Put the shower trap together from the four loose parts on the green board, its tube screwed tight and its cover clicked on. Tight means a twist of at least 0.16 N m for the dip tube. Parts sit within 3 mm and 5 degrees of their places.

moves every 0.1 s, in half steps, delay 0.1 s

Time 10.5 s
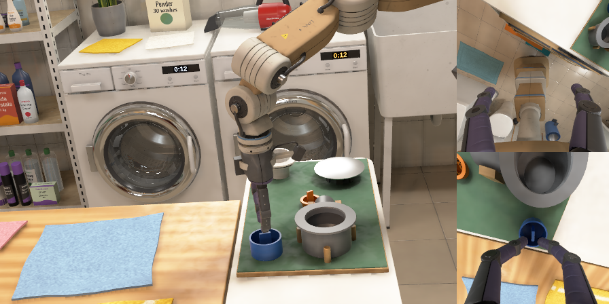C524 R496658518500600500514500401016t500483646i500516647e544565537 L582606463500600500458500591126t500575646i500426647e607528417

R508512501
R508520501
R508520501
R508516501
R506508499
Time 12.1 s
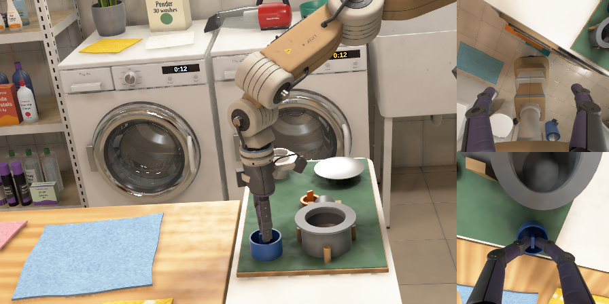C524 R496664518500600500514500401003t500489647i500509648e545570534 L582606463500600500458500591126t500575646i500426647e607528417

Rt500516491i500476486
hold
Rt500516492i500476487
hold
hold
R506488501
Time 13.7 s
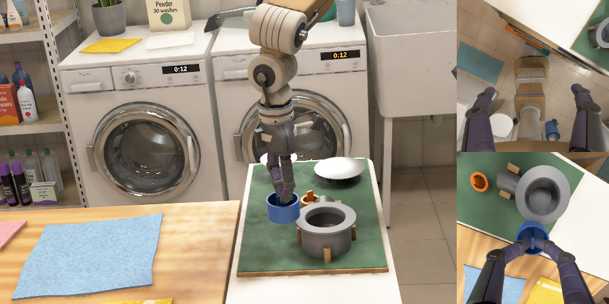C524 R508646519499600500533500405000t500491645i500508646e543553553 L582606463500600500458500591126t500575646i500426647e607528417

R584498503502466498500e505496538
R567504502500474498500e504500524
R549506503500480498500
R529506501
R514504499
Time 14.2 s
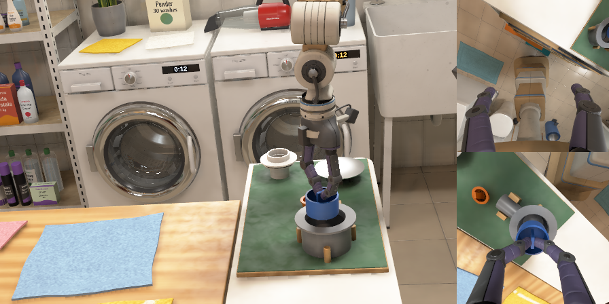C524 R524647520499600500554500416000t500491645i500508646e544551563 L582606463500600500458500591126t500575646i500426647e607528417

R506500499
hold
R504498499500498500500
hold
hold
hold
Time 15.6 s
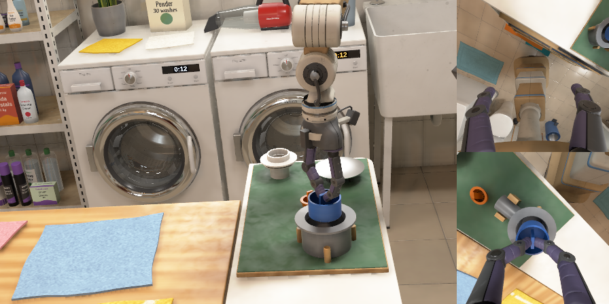C524 R525648519500600500555500417000t500491645i500508646e544552563 L582606463500600500458500591126t500575646i500426647e607528417

R502526500
R502538500
R502546502
R504548499
R504542499
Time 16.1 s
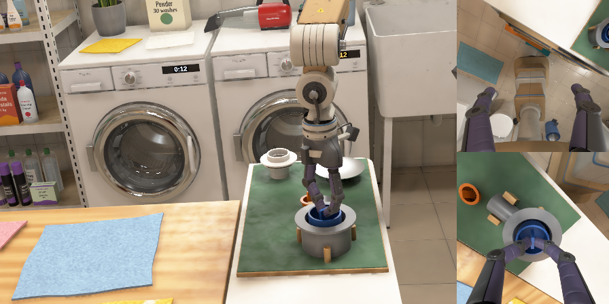C524 R524657520500600500555500417000t500491645i500508646e544557561 L582606463500600500458500591126t500575646i500426647e607528417

R504530499
R504518499
R502508500
R502502500
hold
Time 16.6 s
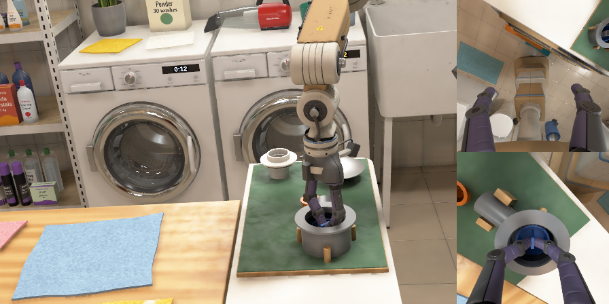C524 R524664520500600500555500417000t500491645i500508646e544562559 L582606463500600500458500591126t500575646i500426647e607528417

hold
Rt500508497i500488495
Rt500501500i500499500
Rt500498500i500502500
Rt500497500i500503500
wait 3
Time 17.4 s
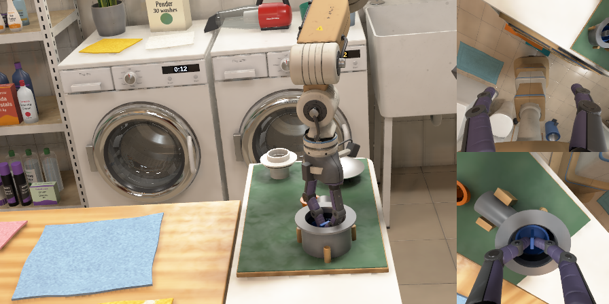C524 R524664520500600500555500417005t500487646i500509646e544562560 L582606463500600500458500591126t500575646i500426647e607528417

Ri500503500
Rt500501499
hold
Ri500504501
Rt500501500
hold
R504494499i500504502
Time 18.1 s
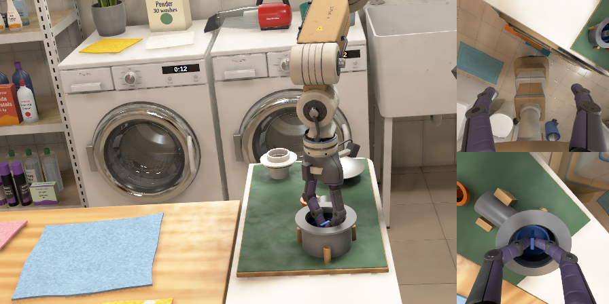C524 R524664520500600500555500417005t500488645i500509645e544562560 L582606463500600500458500591126t500575646i500426647e607528417

R504486497
R504474499i500504502
R502458502502498500500
R501454514502488500500t500488500i500513500
R496458533500472500500t500476500i500523499
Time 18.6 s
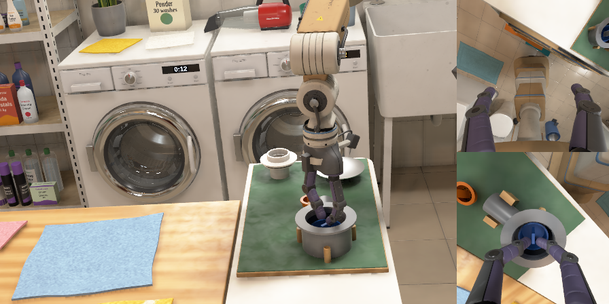C524 R524657521500600500558500419012t500487646i500515648e544558562 L582606463500600500458500591126t500575646i500426647e607528417

R490470557500454500500t500473501i500525499e510470541
R485482576500438500500
R483490586500426500500
R480494593502420500500e519500560
R480496593502420502500e523512557
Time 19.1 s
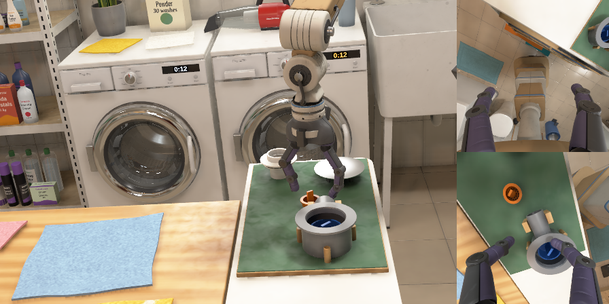C524 R521653538500600499590500456062t500460646i500539647e547553573 L582606463500600500458500591126t500575646i500426647e607528417

R482498593502420502500e523512551
R482498593500418500500e524512542
R480496593500418500500
R480496593500418502500
R482494593502420502500e516508523
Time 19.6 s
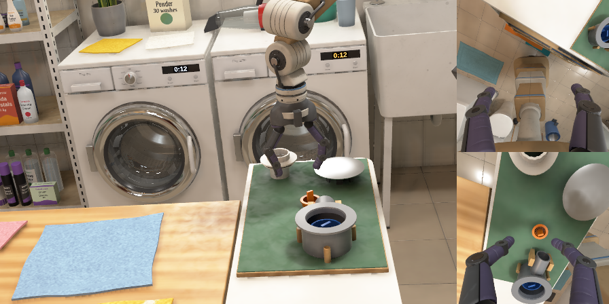C524 R515653563500600499596500527063t500460646i500540647e554555587 L582606463500600500458500591126t500575646i500426647e607528417

R483494595502418502500e516512519
R481496595502418502500e510516512
R482498591500422502500e503512506
R484498588500424500500e497516492
R487500574502434502500e492514489
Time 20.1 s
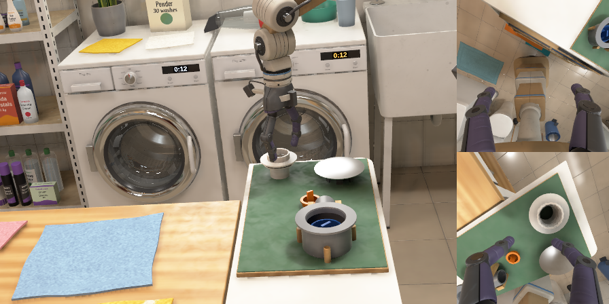C524 R509653587500600499556501583063t500460646i500540647e558557592 L582606463500600500458500591126t500575646i500426647e607528417

R491504552502452502500e489516484
R496506531502470502500
R500506512
R502504502500496502500
hold
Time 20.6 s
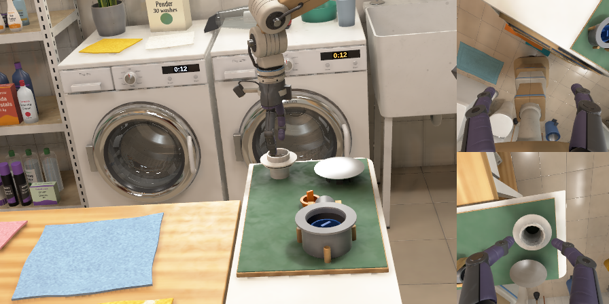C524 R507655598500600500528500596063t500460646i500540647e556560590 L582606463500600500458500591126t500575646i500426647e607528417

hold
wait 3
R508494497
hold
hold
hold
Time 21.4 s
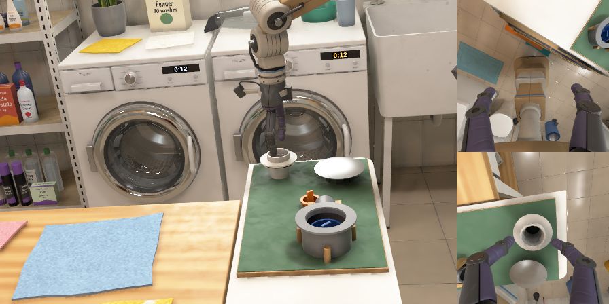C524 R507655597499600500527500596063t500460646i500540647e557560591 L582606463500600500458500591126t500575646i500426647e607528417

R504502499
R504508497
R502516498
R502520498500500500500
R504518499
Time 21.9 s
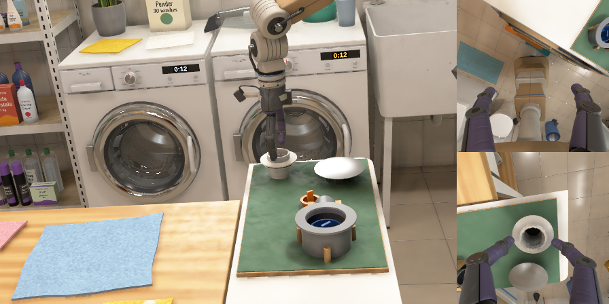C524 R507659597500600500527500596063t500460646i500540647e556561590 L582606463500600500458500591126t500575646i500426647e607528417

R504512499
R506504499
hold
R504496497
R504496497500500500500t500505499i500495500
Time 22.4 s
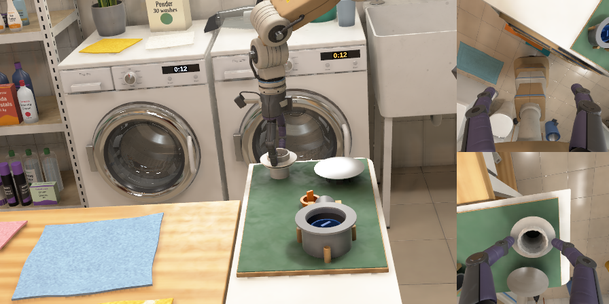C524 R507661598500600500527500596064t500460646i500540647e555564589 L582606463500600500458500591126t500575646i500426647e607528417

hold
Rt500505500
Rt500505500i500495500
Rt500505500i500495500
Rt500505500i500495500
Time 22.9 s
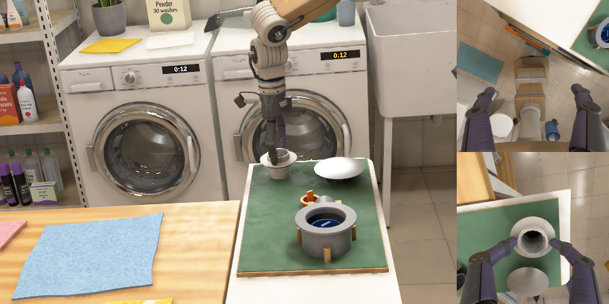C524 R507661597500600500527500596053t500466646i500536647e555564588 L582606463500600500458500591126t500575646i500426647e607528417

Rt500500501i500495500
Rt500501500i500498500
Rt500509498i500487498
Rt500519494i500476493
Rt500524492i500467489
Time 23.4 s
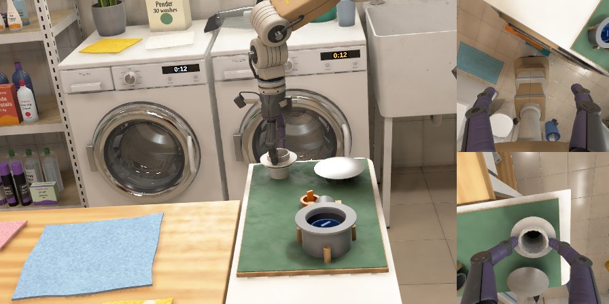C524 R507661597500600500527500596047t500469646i500533647e555564588 L582606463500600500458500591126t500575646i500426647e607528417

Rt500522493i500468489
Rt500523493i500467489
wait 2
R505488495500498500500
R508480486500494500500
R512470467500484500500
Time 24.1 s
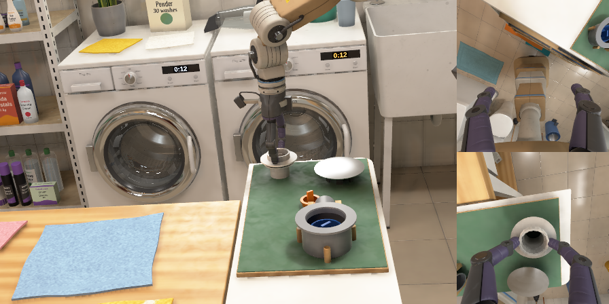C524 R507661597500600500527500596045t500470645i500532646e555563588 L582606463500600500458500591126t500575646i500426647e607528417

R519462446500474500500
R523456425500464500500
R526456410500456500500
R527460402500452498500
R526464400500452498500
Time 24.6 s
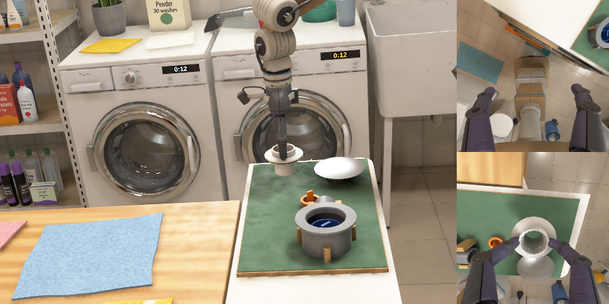C524 R510652582499600500502500600045t500470645i500532646e558557593 L582606463500600500458500591126t500575646i500426647e607528417

R526468396500452498500
R528472397500452498500
R528474397500452498500
R528474397498452500500e473478450
R528480399500452500500e472480446
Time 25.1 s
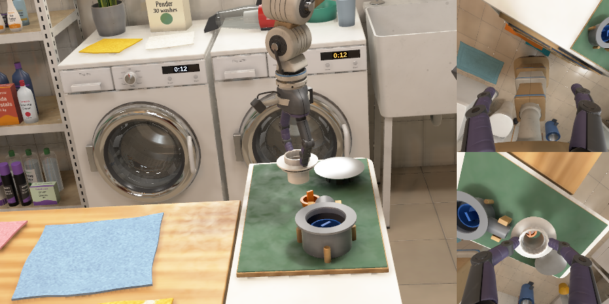C524 R516645556500600501459499591045t500470645i500532646e554552586 L582606463500600500458500591126t500575646i500426647e607528417

R528486397500452498500
R530492395500452498500
R526496400498454498500
R523508416498460500500
R520516431498468500500
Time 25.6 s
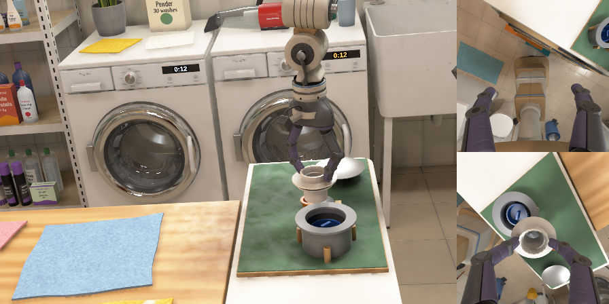C524 R522643530500600501425499566045t500470645i500532646e547549571 L582606463500600500458500591126t500575646i500426647e607528417

R514526457500480500500
R508532478
R505528493500498500500
R504518497
R502508500
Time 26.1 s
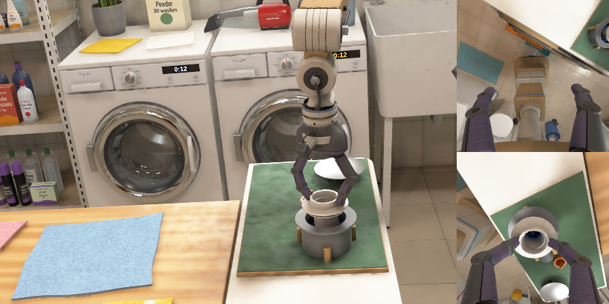C524 R525650519500600501415500552045t500470645i500532646e544553561 L582606463500600500458500591126t500575646i500426647e607528417

R502500500498500500500
hold
R504496499
hold
hold
R502496502
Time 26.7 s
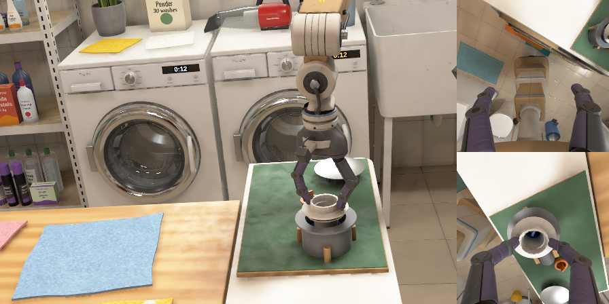C524 R525651519500600500415500552045t500470645i500532646e544554562 L582606463500600500458500591126t500575646i500426647e607528417

R502498502
hold
hold
hold
R502498498500494500500
R504500497500484500500
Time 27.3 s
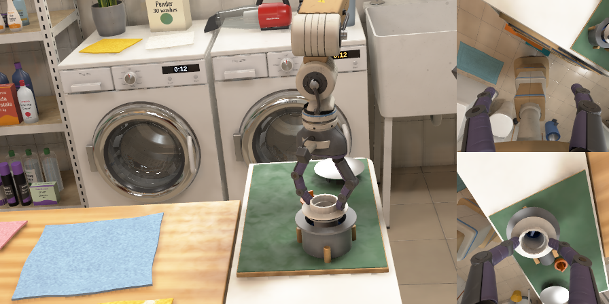C524 R525652520500600500415500552045t500470645i500532646e544554562 L582606463500600500458500591126t500575646i500426647e607528417

R504504497500480502500
R504506499500484502500
R504506499500490500500
R504506499
R504506499
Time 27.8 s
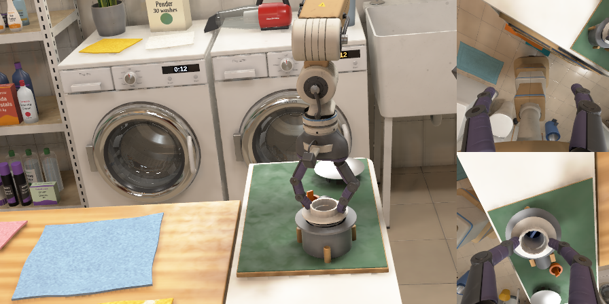C524 R525654519500600500409500541045t500470645i500532646e544555561 L582606463500600500458500591126t500575646i500426647e607528417

R504506499
R504496499
hold
hold
hold
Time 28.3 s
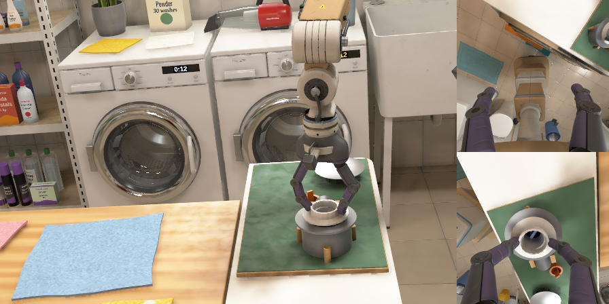C524 R525654520500600500409500541045t500470646i500532646e544555561 L582606463500600500458500591126t500575646i500426647e607528417

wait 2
R502496498500502500500
R502498498500510500500
R502498498500524500500
R502498500500558500500
R502498500500594500500
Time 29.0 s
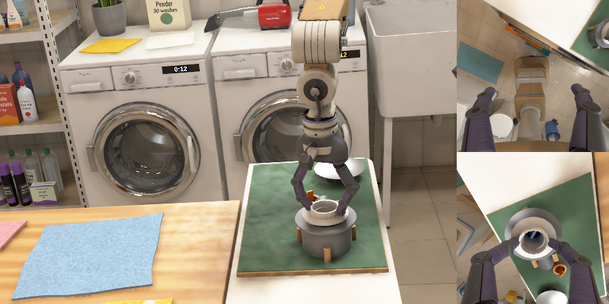C524 R525654519500600500414500552045t500470646i500532646e544556561 L583606463500600500458500591126t500575646i500426647e607528417

R502498500500614500500
R502498500500614500500
R502498500500614500500
R502498500500614500500
R502498500500614500500
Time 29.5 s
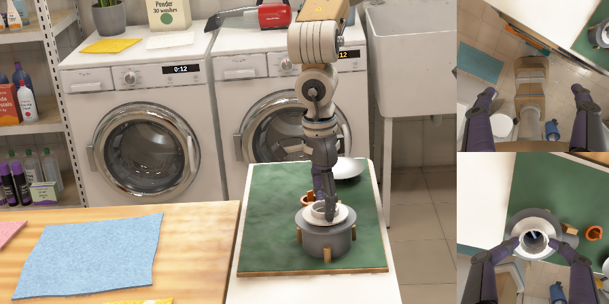C524 R525655519500600500496500600045t500470646i500532646e544560562 L582606463500600500458500591126t500575646i500426647e607528417

R502498500500616500500
R504498499500614502500e500510498
R504498499500614502500e500500498
R504498499500616500500
R504498501500614500500e500502498
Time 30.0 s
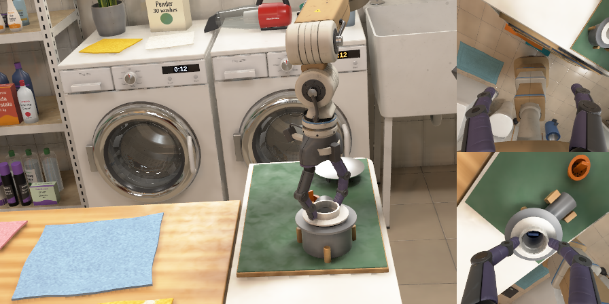C524 R524655519500600500584500553045t500470646i500532646e544563563 L582606463500600500458500591126t500575646i500426647e607528417

R504498501500614500500e500496498
R504498501500616500500
R504498499500612500500e499502496
R504498499502612500500
R506498499502614502500e499506494
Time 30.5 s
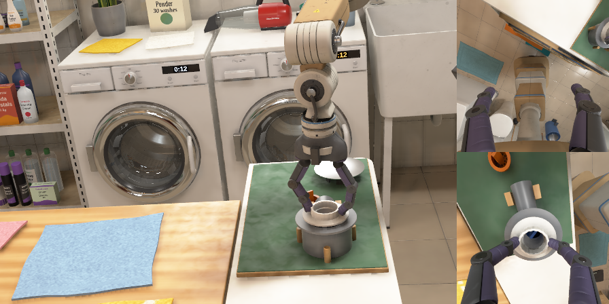C524 R524655520500600500589500455045t500470646i500532646e544563564 L582606463500600500458500591126t500575646i500426647e607528417

R506498499500614502500e500498498
R506498499500616500500
R504498499500614500500e499498496
R504498499500614500500e497498492
R506498497500616500500
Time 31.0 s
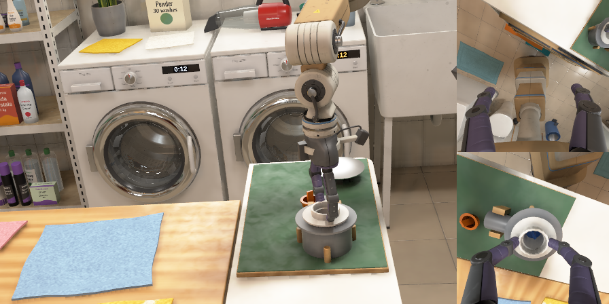C524 R525655520500600500509500400045t500470646i500532646e545563564 L582606463500600500458500591126t500575646i500426647e607528417

R504498497500618500500e499500494
R504498497502616500500
R504498497502612500500e499504492
R504498497500616500500e500500498
R504498497500614500500
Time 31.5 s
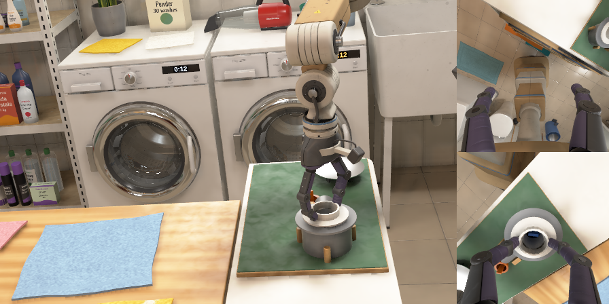C524 R525655520500600500418500442045t500470646i500532646e544563563 L583606463500600500458500591126t500575646i500426647e607528417

R504498497500606500500
R504498497500570500500
hold
hold
hold
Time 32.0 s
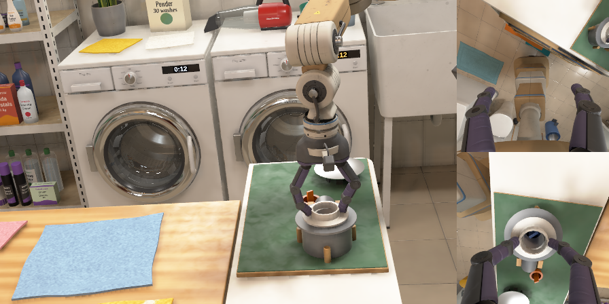C524 R525655520500600500400500501046t500470646i500532646e545565564 L583606463500600500458500591126t500575646i500426647e607528417

R502498498500500500500t500512497i500483496
Rt500499500i500499500
Rt500498500i500502500
Rt500496500i500504500
R504498499t500497500i500504500
hold
Ri500504501
hold
R502496500500492500500i500504501
R500492500500476500500
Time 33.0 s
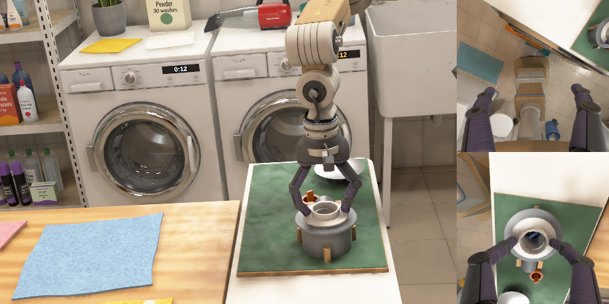C524 R525655519500600500400500500053t500465646i500535646e545565564 L583606463500600500458500591126t500575646i500426647e607528417

R500490500500450500500i500504500e497484492
R502492500502420500500t500499500i500500499
R504494499500398500500i500498500
R504496501500394500500t500498500
R504496499500392500500t500499500
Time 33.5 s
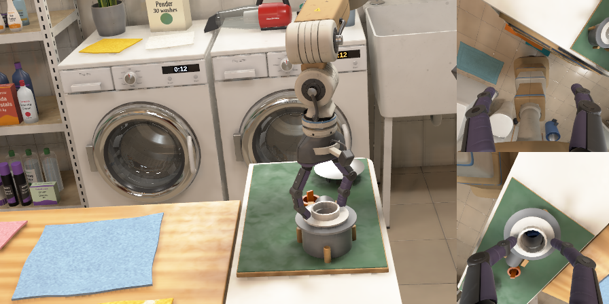C524 R524654519500600500414500449057t500464646i500538646e544562563 L582606463500600500458500591126t500575646i500426647e607528417

R504496499500390500500e494484487
R504496499500390500500
R504496497500390500500
R504496497500390500500
R504496499500390500500e498484490
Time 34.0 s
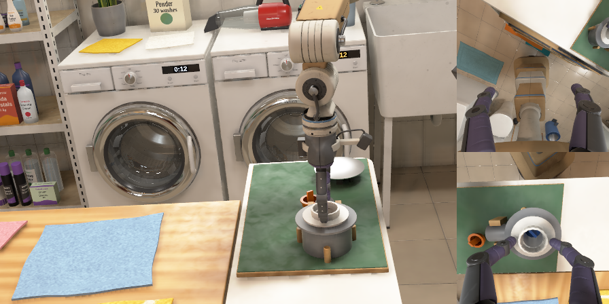C524 R525654520500600500494500400056t500463646i500536647e544558562 L582606463500600500458500591126t500575646i500426647e607528417

R504498499500392500500
R502496500500388500500
R502496500500390500500
R502496500500390502500e499484486
R504498499500390502500
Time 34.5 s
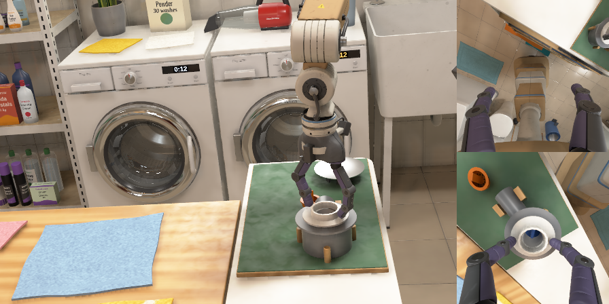C524 R524654520500600500585500448056t500463646i500536647e544553560 L582606463500600500458500591126t500575646i500426647e607528417

R504496499500392500500e499494494
R504496499500392500500
R504496499500392500500e500506498
R502496500500392500500
R502496502500392500500e500502498
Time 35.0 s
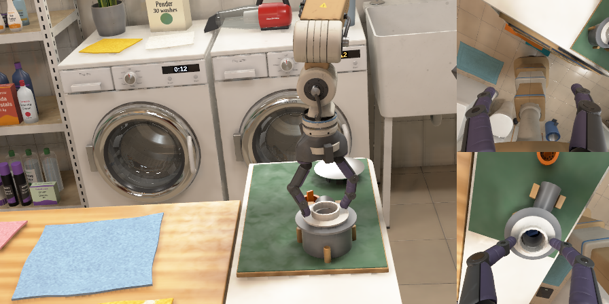C524 R525654519500600500594500533056t500463646i500536647e544552559 L582606463500600500458500591126t500575646i500426647e607528417

R502496498500390502500
R504498499500392500500e499506496
R504496499500390500500
R504498501500390500500e500504498
R504496499500390500500e499504496
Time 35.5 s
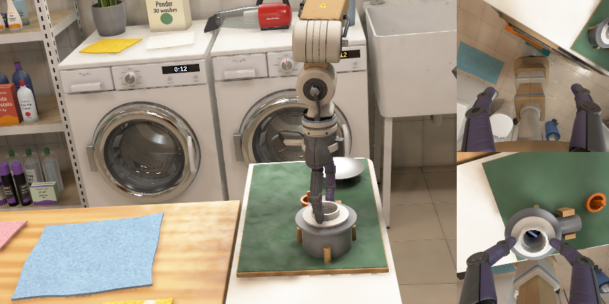C524 R525654520500600500525500597056t500463646i500536647e544552559 L582606463500600500458500591126t500575646i500426647e607528417

R504496499500392500500
R502496498500392500500e498504500
R502498500500392500500
R504500501500406500500
R504500499500430500500
